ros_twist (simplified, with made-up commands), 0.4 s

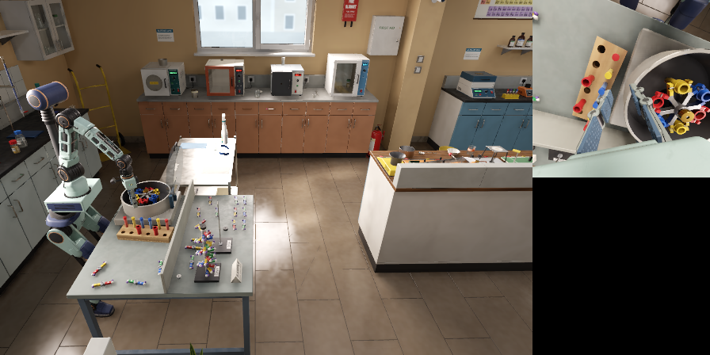R 388 -76 197, 0 1 -100, -54 84 0, 40. Base. Camera 1115 -1753 1351, 4 86 -51, 100 -4 1

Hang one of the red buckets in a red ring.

twist: {linear: {x: 0.070, y: -0.199, z: -0.119}, angular: {x: 0.00, y: 0.00, z: 0.00}}
gripper: {position: 0.040}
cmd_vel: {linear: {x: 0.000, y: 0.000}, angular: {z: 0.000}}
